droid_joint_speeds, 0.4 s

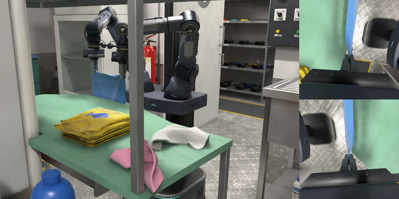R joints -3 21 24 94 -29 75 -56, 449 -132 993, 5 0 -100, 100 1 5, 3. L joints 10 32 51 92 -43 82 -39, 451 91 991, 6 0 -100, -100 -2 -6, 4. Torso joints 435. Base. Camera 1480 1181 1267, -72 -64 -26, -66 75 0

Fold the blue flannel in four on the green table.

[-0.01, 0.24, -0.06, -0.27, -0.12, -0.04, -0.06, 1.00, -0.04, 0.23, -0.05, -0.27, -0.20, 0.01, -0.09, 1.00, -0.002, 0.000, 0.000, 0.000]
